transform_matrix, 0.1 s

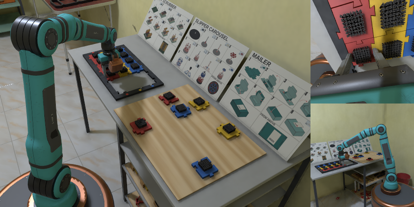R 605 340 30, 0 0 -100, 98 -18 0, 58. Camera -84 -807 893, 51 58 -63, 76 -66 2
matrix: 0.182 0.983 0.000 0.605 0.983 -0.182 -0.004 0.340 -0.004 0.000 -1.000 0.030; gripper: 0.058

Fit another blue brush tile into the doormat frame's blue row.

matrix: 0.182 0.983 0.000 0.604 0.983 -0.182 -0.003 0.339 -0.003 0.001 -1.000 0.033
